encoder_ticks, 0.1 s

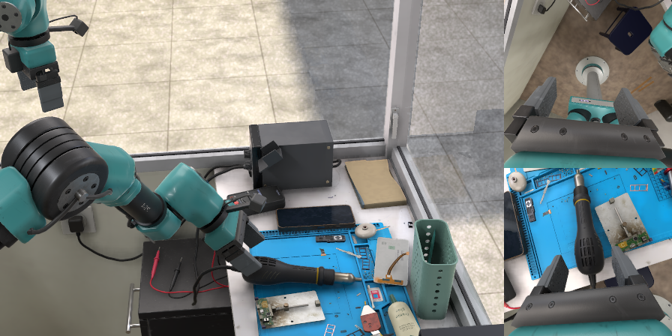R joints -12 62 89 -92 47 125, 804 -116 77, 49 -40 -77, -63 -77 0, 72. L joints -22 20 102 -20 67 31, 550 173 390, 0 0 -100, 0 -100 0, 94. Camera 207 -1037 1010, 46 69 -56, 82 -57 -3
1915,2757,3064,998,2582,3467,72,1796,2271,3211,1819,2814,2405,94

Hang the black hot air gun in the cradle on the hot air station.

1940,2796,3019,980,2569,3460,72,1796,2271,3211,1819,2814,2405,94
